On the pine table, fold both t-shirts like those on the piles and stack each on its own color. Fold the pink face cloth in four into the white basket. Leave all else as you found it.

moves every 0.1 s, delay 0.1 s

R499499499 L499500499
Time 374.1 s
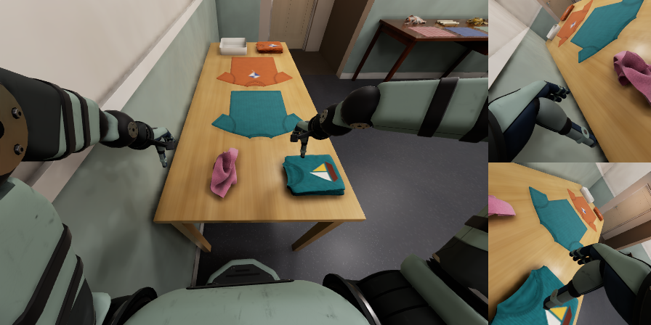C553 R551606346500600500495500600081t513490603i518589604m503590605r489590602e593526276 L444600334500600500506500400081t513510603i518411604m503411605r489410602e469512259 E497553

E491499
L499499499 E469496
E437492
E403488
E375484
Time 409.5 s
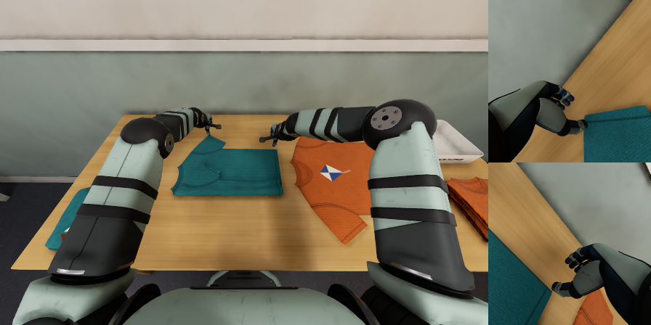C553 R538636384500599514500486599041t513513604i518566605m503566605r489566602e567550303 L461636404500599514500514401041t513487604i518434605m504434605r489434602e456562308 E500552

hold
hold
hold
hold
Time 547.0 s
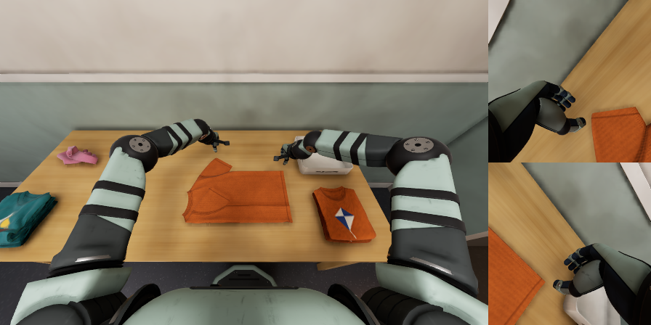C553 R551655371500600500499500600032t513517605i518562605m503562605r489562602e590569300 L468654391500600500500500400032t513483604i518438605m503438605r489438602e442575309 E500552

L498499499
hold
hold
R500500499 L500501498
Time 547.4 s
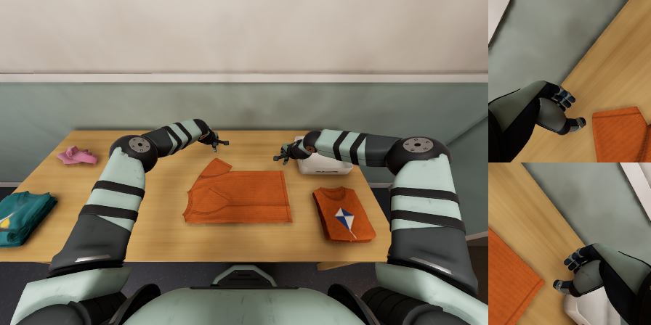C553 R551655371500600500499500600032t513517605i518562605m503562605r489562602e590569300 L467654391500600500500500400032t513483604i518438605m503438605r489438602e442575309 E500552

R500505499e497507502 L500505498e503511500
R499513499e497515502 L500513498e502518500
R499520499e497522502 L499521498e503524501
R499525499e497525502 L499525498e504527501
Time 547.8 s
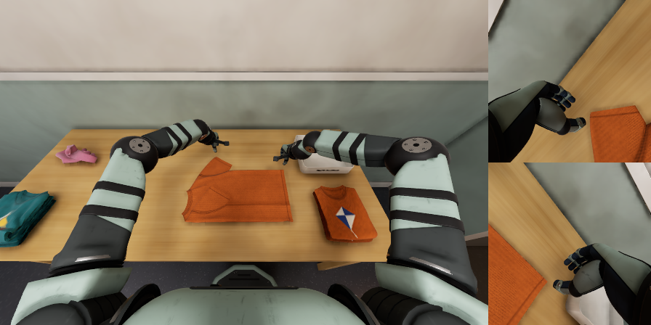C553 R551657371500600500499500600032t513517605i518562605m503562605r489562602e590568301 L467656392500600500500500400032t513483604i518438605m503438605r489438602e442575309 E500552

R500523499e497524502 L500523498e504526501
R500520499e497522501 L500520499e504524500
R500520498e498524501 L500520498e504525500
R500522498e498526501 L499522498e503527500
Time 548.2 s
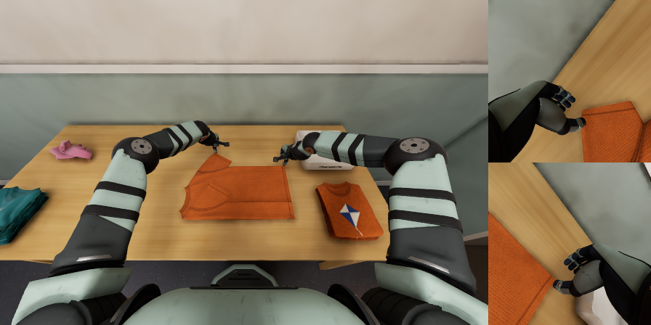C553 R551657371500600500499500600032t513517605i518562605m503562605r489562602e589569301 L468656391500600500500500400032t513483604i518438605m503438605r489438602e442576309 E500552

R500523499e498526502 L499523498e503527500
R499519499e497522502 L499520498e503523500
R499515499e498520501 L499515499e502520500
R500510498e499516500 L500509498e501516501
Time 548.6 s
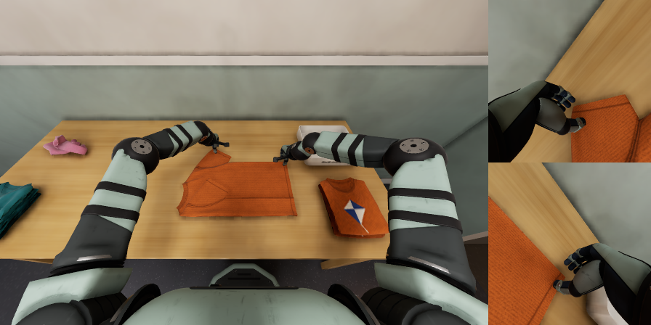C553 R551657371500600500499500600032t513517605i518562605m503562605r489562602e589569300 L467656391500600500500500400032t513483604i518438605m503438605r489438602e442576309 E500552

L500503498
hold
hold
hold
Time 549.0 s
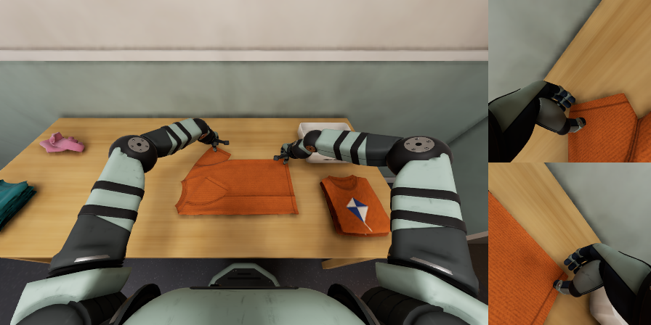C553 R551655371499600500499500600032t513517605i518562605m503562605r489562602e590568300 L467654392500600500500500400032t513483604i518438605m503438605r489438602e442575309 E500552

hold
R499502499 L499502498
R499506499 L499506498
R500509498 L498509497
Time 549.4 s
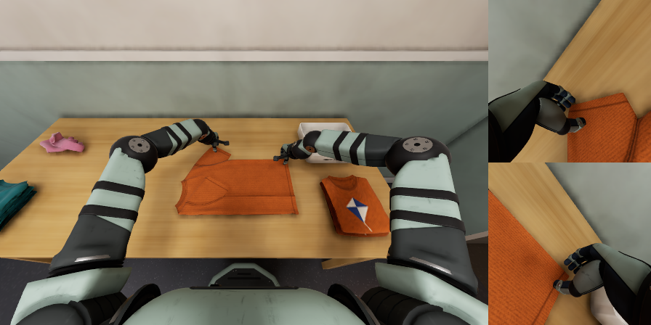C553 R551657371500600500499500600032t513517605i518562605m503562605r489562602e590569301 L467656391500600500500500400032t513483604i518438605m503438605r489438602e442576309 E500552

R500511498500501499500 L498511497
R500511498 L498511497
R499511498 L499511497
R500510499 L499510497
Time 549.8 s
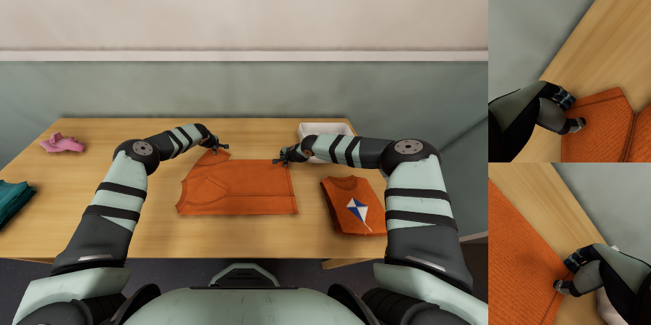C553 R551661371500600500500500600032t512517604i518562605m503562605r489562602e588572302 L467660391500600501500501400032t512483604i518438605m503439605r489438602e442579309 E500552

R500508498 L499509497
L499508498
R500506499 L499507498
Li500501501
